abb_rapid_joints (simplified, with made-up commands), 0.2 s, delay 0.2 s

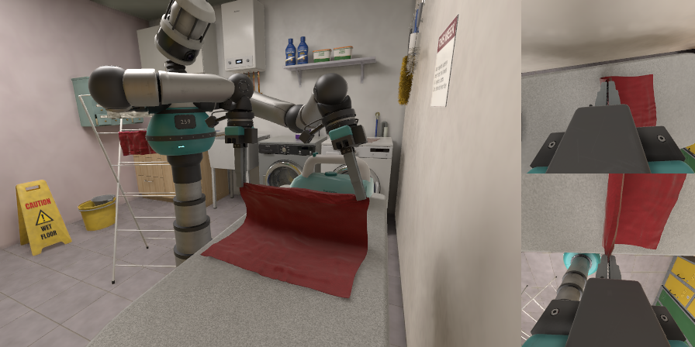R joints 89 5 -91 93 -95 93 -130, 366 75 996, 7 -6 -100, 61 -78 9, 2. L joints 65 34 -47 72 48 -88 61, 591 249 998, 39 5 -92, 56 -80 19, 2. Torso joints 288. Camera 959 -147 1174, -88 41 -24, 43 90 -3
T_ROB_R: MoveAbsJ [89.4,5.3,-90.6,93.3,-94.6,92.9,-130.2], v10, fine, tool0;
T_ROB_R: g_MoveTo 2.1;
T_ROB_L: MoveAbsJ [64.7,34.2,-47.4,72.1,48.1,-88.1,60.5], v10, fine, tool0;
T_ROB_L: g_MoveTo 1.6;
Set_torso [288.0];

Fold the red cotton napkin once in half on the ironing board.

T_ROB_R: MoveAbsJ [86.7,13.0,-96.1,91.2,-101.1,89.2,-138.9], v300, fine, tool0;
T_ROB_R: g_MoveTo 5.3;
T_ROB_L: MoveAbsJ [61.1,25.7,-50.9,65.0,39.9,-69.8,65.8], v300, fine, tool0;
T_ROB_L: g_MoveTo 5.7;
